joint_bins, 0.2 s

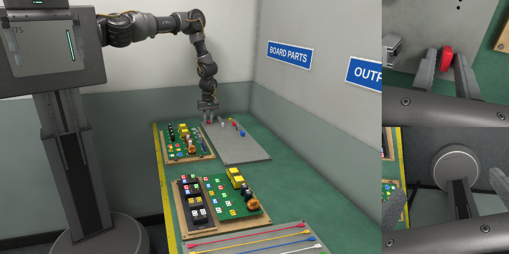R joints 151 -7 -132 96 -30 55 -159, 457 9 487, 0 0 -100, 0 -100 0, 110. L joints 61 104 -138 93 -14 4 -120, 41 695 21, 0 0 -100, -32 -95 0, 25. Torso joints 838. Base. Camera 1093 0 564, -79 44 -42, 50 87 -3

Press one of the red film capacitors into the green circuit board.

128 128 128 128 128 128 128 255 128 128 128 128 128 128 128 57 128 128 128 128
